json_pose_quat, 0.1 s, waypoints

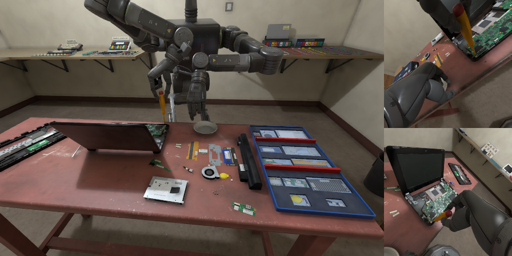R 454 -189 146, 11 -1 -99, 13 -99 3, 8, tips 16 30 124, 16 60 126, 7 45 63, -10 43 56, -22 41 51. L 450 -63 43, 0 0 -100, -94 33 0, 9, tips 15 -30 125, 15 -64 126, 6 -43 75, -10 -40 66, -21 -39 60. Base. Camera 1098 -164 399, -83 12 -54, 16 99 -2
{"right": {"position": [0.454, -0.189, 0.146], "rotation": [0.011, 0.996, 0.066, 0.056], "gripper": 0.008, "thumb": [0.016, 0.030, 0.124], "index": [0.016, 0.060, 0.126], "middle": [0.007, 0.045, 0.063], "ring": [-0.010, 0.043, 0.056], "little": [-0.022, 0.041, 0.051]}, "left": {"position": [0.450, -0.063, 0.043], "rotation": [0.001, 0.577, -0.816, 0.000], "gripper": 0.009, "thumb": [0.015, -0.030, 0.125], "index": [0.015, -0.064, 0.126], "middle": [0.006, -0.043, 0.075], "ring": [-0.010, -0.040, 0.066], "little": [-0.021, -0.039, 0.060]}, "base": [0.000, 0.000, 0.000]}

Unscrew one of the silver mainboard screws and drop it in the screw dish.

{"right": {"position": [0.453, -0.188, 0.142], "rotation": [0.008, 0.996, 0.071, 0.056], "gripper": 0.000, "thumb": [0.017, 0.040, 0.122], "index": [0.016, 0.051, 0.123]}, "left": {"position": [0.449, -0.063, 0.043], "rotation": [0.005, 0.575, -0.818, 0.002], "thumb": [0.015, -0.029, 0.124], "index": [0.016, -0.065, 0.126], "middle": [0.006, -0.044, 0.074], "ring": [-0.010, -0.039, 0.066], "little": [-0.021, -0.039, 0.058]}, "base": [0.000, 0.000, 0.001]}
